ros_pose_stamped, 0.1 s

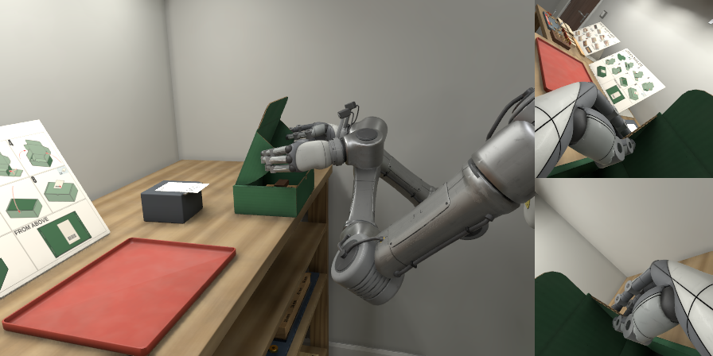R 740 -149 1008, 76 63 -15, 64 -77 1, 0, tips 18 44 133, 28 60 136, 6 60 136, -11 59 130. L 673 59 1005, 99 -5 -15, -5 -100 -1, 1, tips 17 -43 133, 19 -60 136, 6 -60 136, -11 -59 129. Base. Camera 87 921 1226, 55 -79 -26, -83 -56 -4
right_pose: {position: {x: 0.7401, y: -0.1491, z: 1.0085}, orientation: {x: -0.713, y: -0.258, z: -0.615, w: 0.218}}
right_gripper: {position: 0.0003}
right_thumb: {thumb_x: 0.0175, thumb_y: 0.0437, thumb_z: 0.1328}
right_index: {index_x: 0.0283, index_y: 0.0604, index_z: 0.1361}
right_middle: {middle_x: 0.0060, middle_y: 0.0600, middle_z: 0.1356}
right_ring: {ring_x: -0.0111, ring_y: 0.0595, ring_z: 0.1299}
left_pose: {position: {x: 0.6734, y: 0.0594, z: 1.0051}, orientation: {x: 0.759, y: -0.020, z: 0.651, w: 0.014}}
left_gripper: {position: 0.0010}
left_thumb: {thumb_x: 0.0174, thumb_y: -0.0429, thumb_z: 0.1328}
left_index: {index_x: 0.0194, index_y: -0.0599, index_z: 0.1359}
left_middle: {middle_x: 0.0063, middle_y: -0.0604, middle_z: 0.1356}
left_ring: {ring_x: -0.0115, ring_y: -0.0591, ring_z: 0.1294}
base: {forward: 0.0000, left: 0.0000, turn_left: 0.000}

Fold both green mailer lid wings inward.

right_pose: {position: {x: 0.7300, y: -0.1483, z: 0.9845}, orientation: {x: -0.699, y: -0.260, z: -0.624, w: 0.231}}
right_gripper: {position: 0.0000}
right_thumb: {thumb_x: 0.0185, thumb_y: 0.0638, thumb_z: 0.1243}
right_index: {index_x: 0.0216, index_y: 0.0407, index_z: 0.1276}
right_middle: {middle_x: 0.0055, middle_y: 0.0495, middle_z: 0.1307}
right_ring: {ring_x: -0.0111, ring_y: 0.0586, ring_z: 0.1299}
left_pose: {position: {x: 0.6636, y: 0.0535, z: 0.9820}, orientation: {x: 0.748, y: -0.024, z: 0.663, w: 0.019}}
left_gripper: {position: 0.0005}
left_thumb: {thumb_x: 0.0159, thumb_y: -0.0619, thumb_z: 0.1248}
left_index: {index_x: 0.0213, index_y: -0.0392, index_z: 0.1273}
left_middle: {middle_x: 0.0058, middle_y: -0.0493, middle_z: 0.1306}
left_ring: {ring_x: -0.0115, ring_y: -0.0595, ring_z: 0.1296}
base: {forward: 0.0002, left: 0.0000, turn_left: 0.000}
